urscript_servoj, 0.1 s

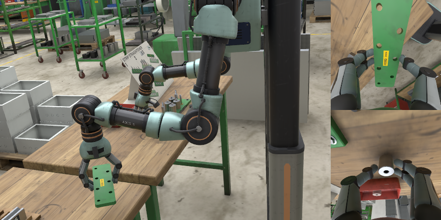R joints 2 16 84 11 -66 -74, 501 -362 34, 33 -9 -94, 28 96 0, 35, tips 0 -27 145, 12 26 146, -12 25 146. L joints 5 11 100 11 -104 25, 443 294 119, 0 0 -100, -92 -39 0, 52, tips 0 37 145, 12 -31 147, -12 -32 147. Torso joints 916. Base. Camera 13 1227 722, 20 -91 -37, -98 -18 -11
servoj([0.0306, 0.2718, 1.4604, 0.1833, -1.1559, -1.2959]) # right
rq_move(185) # right
set_thumb([0.000, -0.027, 0.145]) # right
set_index([0.012, 0.026, 0.146]) # right
set_middle([-0.012, 0.025, 0.146]) # right
servoj([0.0879, 0.1901, 1.7374, 0.1983, -1.8232, 0.4296]) # left
rq_move(150) # left
set_thumb([0.000, 0.037, 0.145]) # left
set_index([0.012, -0.031, 0.147]) # left
set_middle([-0.012, -0.032, 0.147]) # left
set_torso([0.916])
set_base([0.000, 0.000, 0.0000])

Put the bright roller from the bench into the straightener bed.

servoj([0.0292, 0.2729, 1.4610, 0.1848, -1.1548, -1.2958]) # right
rq_move(202) # right
set_thumb([0.000, -0.022, 0.145]) # right
set_index([0.012, 0.021, 0.146]) # right
set_middle([-0.012, 0.019, 0.146]) # right
servoj([0.0883, 0.1904, 1.7457, 0.1988, -1.8317, 0.4312]) # left
rq_move(180) # left
set_thumb([0.000, 0.010, 0.138]) # left
set_index([0.012, -0.008, 0.141]) # left
set_middle([-0.012, -0.007, 0.139]) # left
set_base([0.000, 0.000, 0.0001])
